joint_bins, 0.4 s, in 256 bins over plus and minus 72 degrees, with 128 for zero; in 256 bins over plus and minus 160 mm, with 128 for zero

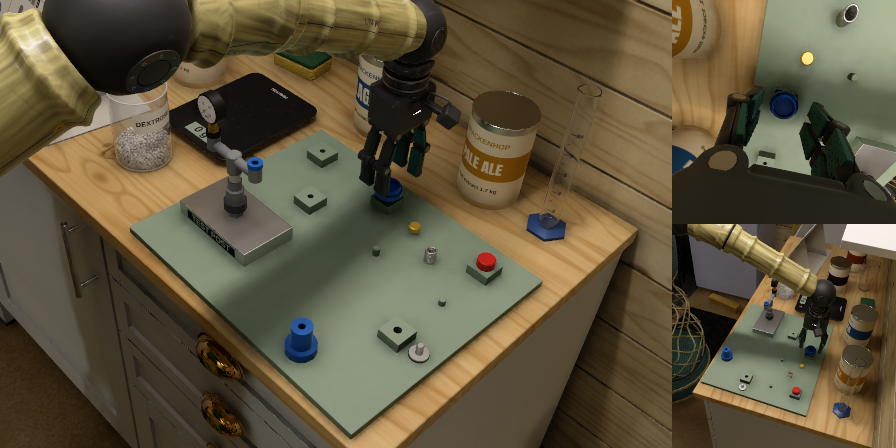R joints 126 22 13 64 -25 -64 -81, 932 -413 82, 0 1 -100, -99 14 0, 58. Torso joints 593. Camera 123 -903 827, 60 43 -68, 63 -77 6

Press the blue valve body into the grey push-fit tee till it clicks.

126 128 128 129 128 131 128 132 128
